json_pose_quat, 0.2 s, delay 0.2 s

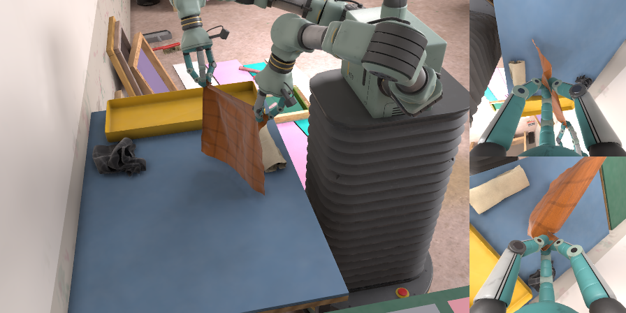R 541 -63 282, -10 48 -87, 82 54 21, 0, tips 0 -7 147, -2 8 146, -8 1 148. L 419 152 284, 27 -13 -95, 74 67 12, 0, tips 0 9 148, 6 -4 149, -5 -5 148. Base. Camera 619 1151 961, -10 -78 -62, -98 16 -5
{"right": {"position": [0.541, -0.063, 0.282], "rotation": [0.157, -0.437, -0.863, -0.200], "gripper": 0.000, "thumb": [0.000, -0.007, 0.147], "index": [-0.002, 0.008, 0.146], "middle": [-0.008, 0.001, 0.148]}, "left": {"position": [0.419, 0.152, 0.284], "rotation": [0.154, 0.409, 0.899, -0.002], "gripper": 0.000, "thumb": [0.000, 0.009, 0.148], "index": [0.006, -0.004, 0.149], "middle": [-0.005, -0.005, 0.148]}, "base": [0.000, 0.000, 0.000]}

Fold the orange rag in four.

{"right": {"position": [0.515, -0.073, 0.274], "rotation": [0.123, -0.428, -0.875, -0.190], "gripper": 0.017, "thumb": [0.000, 0.010, 0.137], "index": [-0.018, -0.010, 0.131], "middle": [0.016, -0.009, 0.132]}, "left": {"position": [0.392, 0.142, 0.279], "rotation": [0.139, 0.412, 0.901, 0.011], "gripper": 0.019, "thumb": [0.000, -0.012, 0.136], "index": [-0.018, 0.010, 0.131], "middle": [0.017, 0.010, 0.131]}}
